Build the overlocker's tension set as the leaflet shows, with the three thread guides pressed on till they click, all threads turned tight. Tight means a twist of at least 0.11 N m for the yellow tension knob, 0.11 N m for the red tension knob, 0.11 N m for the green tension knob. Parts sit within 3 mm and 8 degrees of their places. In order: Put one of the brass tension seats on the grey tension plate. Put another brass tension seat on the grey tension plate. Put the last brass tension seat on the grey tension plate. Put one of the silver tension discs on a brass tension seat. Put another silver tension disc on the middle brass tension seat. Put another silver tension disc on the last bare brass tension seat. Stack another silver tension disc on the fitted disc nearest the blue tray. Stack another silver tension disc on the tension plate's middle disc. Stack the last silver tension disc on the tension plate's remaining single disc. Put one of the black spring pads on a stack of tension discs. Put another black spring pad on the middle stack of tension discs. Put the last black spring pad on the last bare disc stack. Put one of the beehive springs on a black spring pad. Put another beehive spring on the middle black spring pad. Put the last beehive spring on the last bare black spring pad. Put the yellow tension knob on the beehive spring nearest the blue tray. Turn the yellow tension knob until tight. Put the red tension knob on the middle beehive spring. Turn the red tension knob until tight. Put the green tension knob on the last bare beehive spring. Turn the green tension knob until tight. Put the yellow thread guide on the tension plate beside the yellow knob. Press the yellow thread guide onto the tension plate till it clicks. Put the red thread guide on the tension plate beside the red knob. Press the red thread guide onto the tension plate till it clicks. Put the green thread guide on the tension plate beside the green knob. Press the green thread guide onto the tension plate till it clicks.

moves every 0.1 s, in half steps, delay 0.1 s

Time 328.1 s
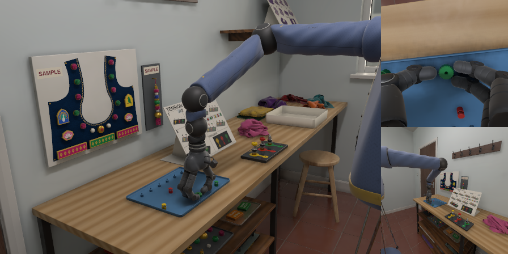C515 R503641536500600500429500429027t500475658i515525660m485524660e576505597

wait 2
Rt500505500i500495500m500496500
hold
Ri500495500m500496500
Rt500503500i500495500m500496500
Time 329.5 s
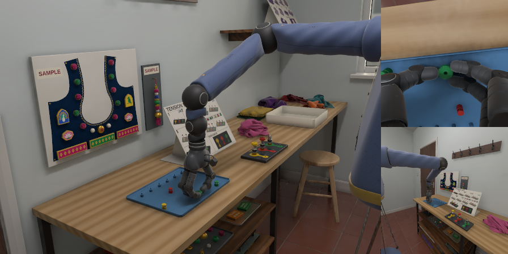C515 R503639536500600500429500429018t500478658i515519660m485519660e577504597

R507446507500488500500t500503499i500497499m500498499e512458505
R516436519500480500500t500503499m500497499
R531438541500470500500i500496499
R545450562500462498500t500503499
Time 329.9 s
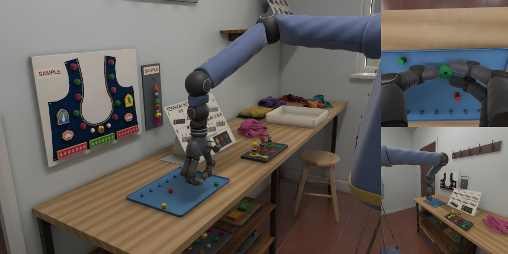C515 R506627540499600500438500422017t500479658i515519660m485518660e580495599

R554466575500456498500t500504498m500497499e573460542
R558478581500452498500i500496498e575466540
R561488583500448498500t500505498m500497499e577472538
R562494581500444500500
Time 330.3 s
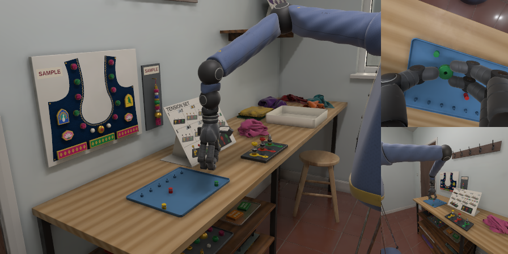C515 R516621554500600500464500407016t500479658i515518660m485518659e596486608

R559496583500440500500
R561498583500436498500e576484530
R561498585502434498500e574480526
R559496583502434500500e576482524
